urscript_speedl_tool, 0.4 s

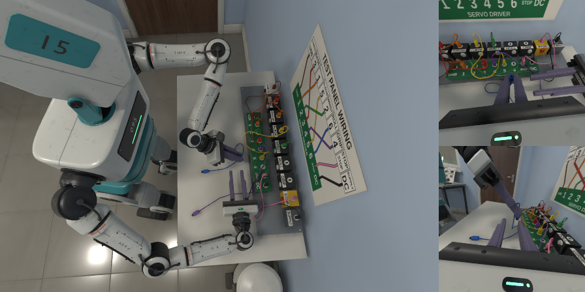R 75 947 240, -6 17 98, 100 -1 6, 33. L 89 935 307, 72 70 -4, 7 -13 -99, 11. Base. Camera 1069, 1 93 36, 100 -1 0

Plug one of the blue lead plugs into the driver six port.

speedl(in_tool([-0.037, -0.017, -0.139, 0.01, -0.01, 0.00]), a=5) # right
rq_move(189) # right
speedl(in_tool([0.025, 0.038, 0.137, 0.18, -0.01, 0.17]), a=5) # left
rq_move(255) # left
set_base([0.000, 0.000, 0.000])
